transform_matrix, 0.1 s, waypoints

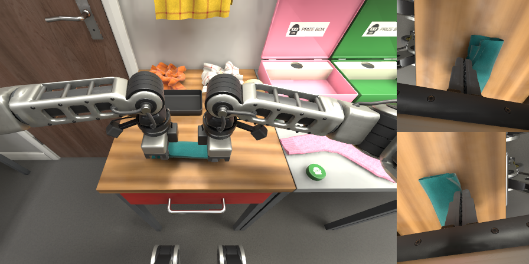R 354 -43 835, 0 1 -100, -100 -1 0, 2. L 361 92 835, 0 0 -100, 100 1 0, 2. Base. Head 0 52. Camera 115 0 1248, 62 0 -79, 0 -100 0
right matrix: 0.006 -1.000 0.000 0.354 -1.000 -0.006 0.006 -0.043 -0.006 0.000 -1.000 0.835; gripper: 0.002
left matrix: -0.007 1.000 0.000 0.361 1.000 0.007 -0.004 0.092 -0.004 0.000 -1.000 0.835; gripper: 0.002
base: 0.000 0.000 0.000
head: 0.000 0.908

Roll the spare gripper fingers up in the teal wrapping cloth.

right matrix: 0.002 -1.000 -0.002 0.349 -1.000 -0.002 -0.003 -0.043 0.003 0.002 -1.000 0.833; gripper: 0.000
left matrix: 0.003 1.000 0.000 0.356 1.000 -0.003 -0.001 0.094 -0.001 0.000 -1.000 0.833; gripper: 0.000
head: 0.000 0.914
